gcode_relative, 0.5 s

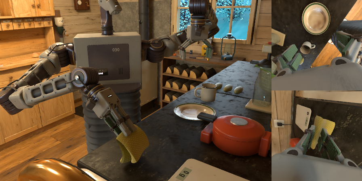R 640 43 1005, 52 54 -67, -47 -47 -75, 20. L 288 398 1153, 0 0 -100, 0 -100 0, 112. Camera 1309 7 1383, -94 10 -34, 12 99 -3

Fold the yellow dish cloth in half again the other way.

T1 G91 G1 X-1.6 Y-2.2 Z-16.0 A4.9 B-4.6 C-0.2 S19.6
